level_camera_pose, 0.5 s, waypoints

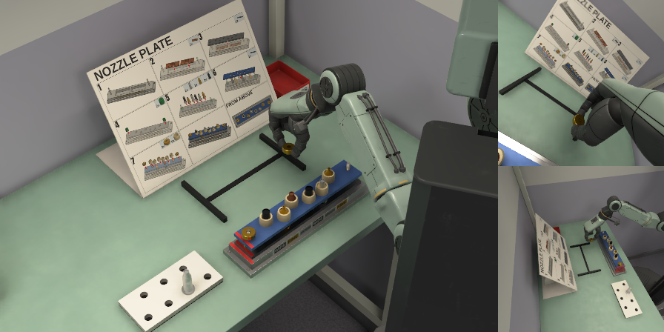R 65 1136 1223, 1 100 -1, -65 1 76, 11, tips 20 36 148, 21 77 150, 8 54 76, -14 52 68. Base. Camera 1235, -1 70 71, 100 2 0
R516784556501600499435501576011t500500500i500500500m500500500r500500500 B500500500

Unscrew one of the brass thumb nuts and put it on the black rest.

R516802556500600500435500576000t500510498i501490497m500499500r500499500
